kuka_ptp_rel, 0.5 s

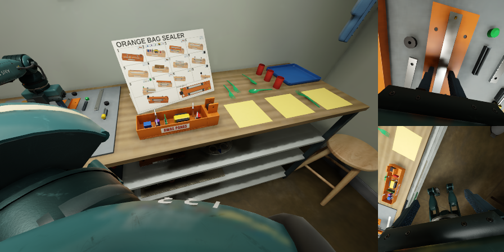R joints 149 14 -118 76 -34 98 -129, 411 -65 384, 0 0 -100, 0 -100 0, 110. L joints 79 103 -95 54 -79 79 -1, 173 773 26, 0 0 -100, 76 -65 0, 35. Torso joints 325. Base. Head 34 46. Camera 96 46 434, 57 39 -72, 57 -82 0

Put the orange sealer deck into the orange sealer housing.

R: PTP_REL {A1 0.01, A2 0.06, A3 -0.01, A4 0.06, A5 -0.01, A6 -0.03, A7 0.00}
L: PTP_REL {A1 -0.13, A2 0.38, A3 1.94, A4 0.35, A5 -1.10, A6 1.45, A7 0.26}
L: GRIP(0.0)
